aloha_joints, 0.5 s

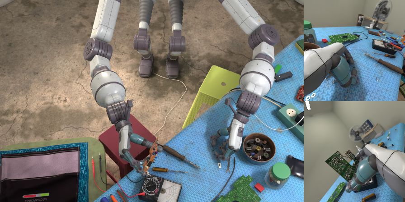R joints 101 12 -37 59 42 -19 74, 1160 3 141, 47 86 -19, 88 -45 15, 72, tips 20 -7 154, 22 120 155, 7 51 138. L joints 101 43 -51 73 71 -46 48, 1033 268 3, 17 -65 -74, -96 -26 1, 13, tips 24 -35 133, 26 -81 136, 9 -54 92. Torso joints 168. Camera 1746 44 1397, -56 -3 -83, -6 100 0
[1.771, 0.755, -0.889, 1.280, 1.240, -0.798, 0.840, 0.11, 0.024, -0.035, 0.133, 0.026, -0.081, 0.136, 0.009, -0.054, 0.092, 1.769, 0.218, -0.644, 1.022, 0.727, -0.331, 1.290, 0.60, 0.020, -0.007, 0.154, 0.022, 0.120, 0.155, 0.007, 0.051, 0.138, 0.168]

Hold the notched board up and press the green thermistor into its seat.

[1.772, 0.744, -0.889, 1.263, 1.240, -0.794, 0.831, 0.08, 0.024, -0.036, 0.133, 0.026, -0.077, 0.134, 0.009, -0.054, 0.093, 1.768, 0.217, -0.644, 1.023, 0.726, -0.332, 1.290, 0.47, 0.022, 0.025, 0.157, 0.023, 0.086, 0.157, 0.007, 0.052, 0.138, 0.168]
